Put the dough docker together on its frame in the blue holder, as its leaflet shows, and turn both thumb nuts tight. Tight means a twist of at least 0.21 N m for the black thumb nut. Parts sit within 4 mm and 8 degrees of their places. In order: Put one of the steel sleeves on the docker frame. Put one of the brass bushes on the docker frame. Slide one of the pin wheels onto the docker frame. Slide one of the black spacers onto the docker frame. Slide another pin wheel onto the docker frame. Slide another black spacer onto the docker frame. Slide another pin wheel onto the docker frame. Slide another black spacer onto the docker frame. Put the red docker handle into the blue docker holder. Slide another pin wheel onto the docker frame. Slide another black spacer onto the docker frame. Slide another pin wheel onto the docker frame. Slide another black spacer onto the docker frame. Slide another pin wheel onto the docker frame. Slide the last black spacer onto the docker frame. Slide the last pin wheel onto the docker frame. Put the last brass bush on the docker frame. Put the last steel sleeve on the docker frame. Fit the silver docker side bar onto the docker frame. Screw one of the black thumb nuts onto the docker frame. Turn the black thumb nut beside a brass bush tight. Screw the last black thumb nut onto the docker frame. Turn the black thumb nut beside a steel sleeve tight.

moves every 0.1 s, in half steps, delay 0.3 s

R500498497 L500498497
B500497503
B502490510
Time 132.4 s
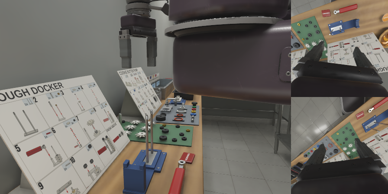C511 R552501439500600499434500425094e575391400 L496508391499600500434499425094e511399347

B503479519
B505469528
R508502509 L508500509 B507460537
B509453545
B510446551
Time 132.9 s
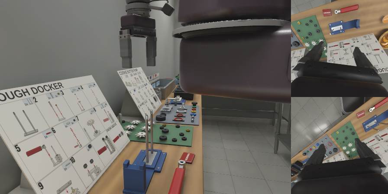C511 R551501442501600500438500422094e575391404 L496507392500600500438500422094e513399349

B511441555
B512438558
B512438560
B512438560
B512439557
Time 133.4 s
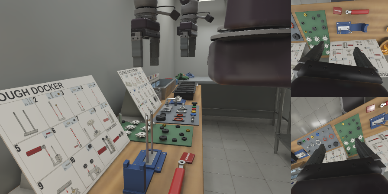C511 R546501465501600499453500412094e576391429 L501508405499600500453499412094e525399364

B511442554
B509448549
B508455542
B506463534
B504473526
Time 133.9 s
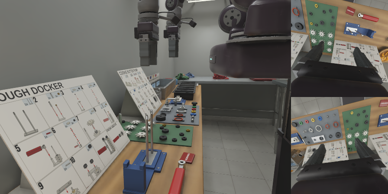C511 R533501489501600499474499404094e571391460 L503508421500600499474499404094e535399385

B503483517
B502492508
hold
hold
hold
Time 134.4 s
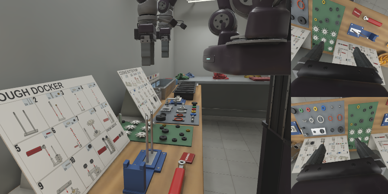C511 R526501498501600499484499401094e566391475 L503508428500600499484499401094e539399397

hold
hold
hold
hold
hold
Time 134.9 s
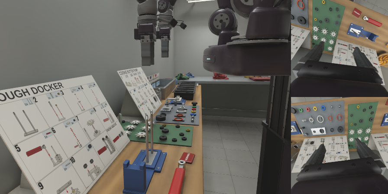C511 R526501498501600499484500401094e565391476 L503508427500600499484499401094e539399398

L492514517499482494495
L482532539499464489486
L470546558502450484500
L463554570504438482492
L460558573505434481500
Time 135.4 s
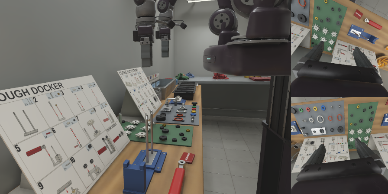C511 R526501497501600500484500401094e565391476 L501510430503600499493499400081e537400399

L460558573509432482491
L459558572514432483500
L457558571515432484492
L456558569515432487500
L456558569519432489491
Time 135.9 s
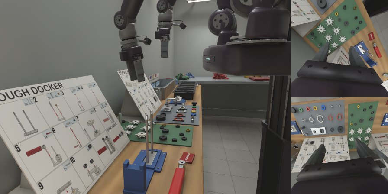C511 R525501498501600499484500401094e565391476 L491525450519598509550498414063e520418412

L456558569522432492500
L454558568522432494492
L454556565521430496500
L455554561521432499495
L465548548519442502500
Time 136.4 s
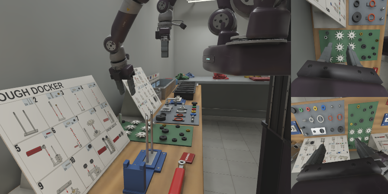C511 R526501498501600499484500401094e565391476 L479542469516592535592499461038e509439418

L475540531516456502500
L485540519509476502500
L491538511503492502500
L496524505
hold
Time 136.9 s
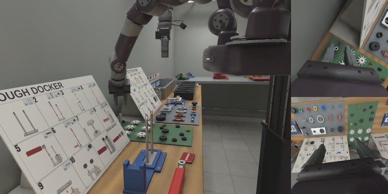C511 R526501498501600499484500401094e566391476 L470555482497586552600499508033e508455422

hold
hold
hold
hold
L502498494
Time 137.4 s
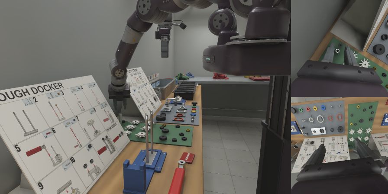C511 R526501498501600499484500401094e565391476 L468561484494585553599500512033e508461423

hold
L502496497
hold
hold
L500520497
L497542495
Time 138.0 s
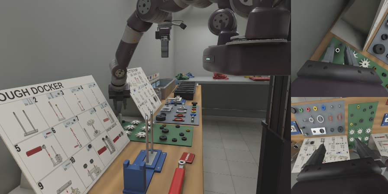C511 R526501498501600499484500401094e565391476 L468561484494585553599500512033e508460423

L497550495
L500550497
L501546498
L501540498
L501526498
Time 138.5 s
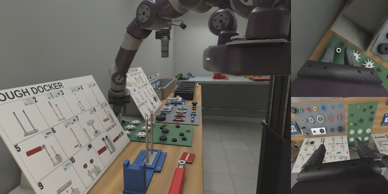C511 R526501498501600499484500401094e565391476 L468567483494585552599499512033e507468423

L501512498
hold
hold
hold
L501498498502500501476
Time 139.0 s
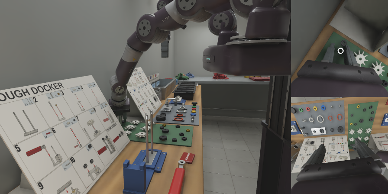C511 R526501498501600499484500401094e565391476 L468578483494585553599500512033e508478423

hold
hold
hold
hold
hold
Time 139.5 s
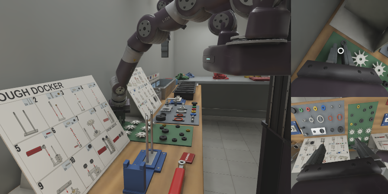C511 R526501498501600499484500401094e565391476 L468578483494585553599500512018e508478423

L501478498
L502456497
L505434491
L506422482
L515420458498500499500
L525428433
L531444415
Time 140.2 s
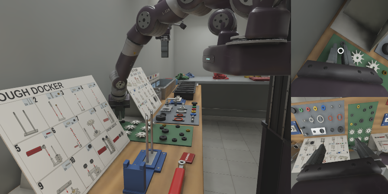C511 R526501498501600499484499401094e565391476 L468570483493584553599501512018e508469423

L536458406500500497500
L535462403500498497500
L535464403
L535464403498500499500
L534464405
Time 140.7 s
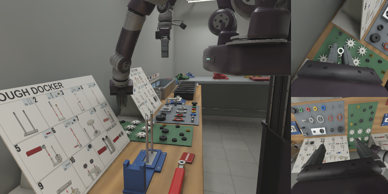C511 R526501498501600499484499401094e565391476 L474553465493584553599501513018e510446413

L534464405498500499500
L535464403
L535466403
L534466405498500499500
L534464405
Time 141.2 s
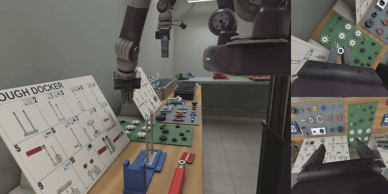C511 R526501498501600499484499401094e565391476 L482542439492584553599501514018e515431396

L534466405
L534472405498498499500
L535480403
L537488402
L535498403
